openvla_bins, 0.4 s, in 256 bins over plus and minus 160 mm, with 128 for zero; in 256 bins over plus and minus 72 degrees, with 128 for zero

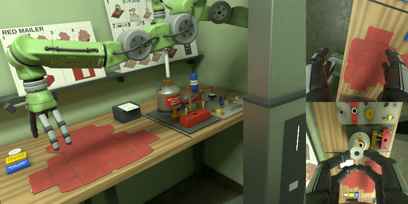R 50 -272 1165, 11 94 32, 57 20 -80, 26, tips 19 -21 146, 18 21 146, -18 7 142, -18 -6 142. L -310 107 688, 12 94 31, -73 -13 67, 126, tips 18 74 147, 18 -74 147, -18 -74 147, -18 74 147. Base. Camera 458, -12 -94 -31

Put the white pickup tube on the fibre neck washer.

122 137 113 128 128 128 24 128 123 130 128 135 131 128 135 131 128 121 131 128 128 128 128 128 128 255 128 128 128 128 128 128 128 128 128 128 128 128 128 128 128
